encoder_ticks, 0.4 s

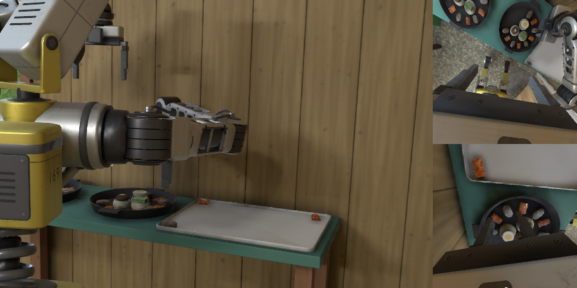R joints 84 31 -77 73 -97 97 -51, 542 -183 75, 0 1 -100, -100 -3 0, 47. L joints 132 0 -92 57 128 -110 64, 402 -31 372, 0 0 -100, 0 -100 0, 110. Torso joints 338. Base. Camera -944 -415 422, 99 6 -16, 7 -100 3
3003,2399,1169,2881,940,3156,1473,47,3553,2047,1003,2702,3507,798,2775,110,338,0,0,2048

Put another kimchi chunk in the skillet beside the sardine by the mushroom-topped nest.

3004,2458,1169,2765,931,3140,1363,47,3553,2047,1003,2702,3507,798,2775,110,338,0,0,2048
